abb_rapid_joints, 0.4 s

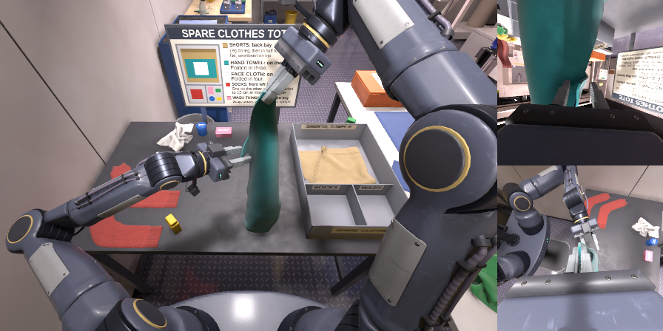R joints -38 29 -32 53 34 106 90, 457 -39 539, -16 60 -79, 95 30 3, 3. L joints 52 77 96 121 -104 38 21, 493 19 328, 54 -78 -32, 82 57 0, 39. Torso joints 574. Base. Head 0 49. Camera 52 1 785, 66 0 -75, 0 -100 0
T_ROB_R: MoveAbsJ [-37.6,28.9,-32.3,53.3,34.4,106.1,90.1], vmax, fine, tool0;
T_ROB_R: g_MoveTo 3.1;
T_ROB_L: MoveAbsJ [52.0,77.2,96.3,121.4,-104.2,38.3,21.2], vmax, fine, tool0;
T_ROB_L: g_MoveTo 38.7;
Set_torso [573.9];
Set_base [0.0,0.0,0.0];
Set_head [0.0,48.7];

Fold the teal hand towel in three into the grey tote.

T_ROB_R: MoveAbsJ [-37.6,28.9,-32.3,53.3,34.4,106.1,90.2], vmax, fine, tool0;
T_ROB_R: g_MoveTo 3.3;
T_ROB_L: MoveAbsJ [52.0,77.3,96.2,121.5,-104.4,38.3,21.4], vmax, fine, tool0;
Set_base [0.0,-0.1,0.0];
Set_head [0.1,48.6];
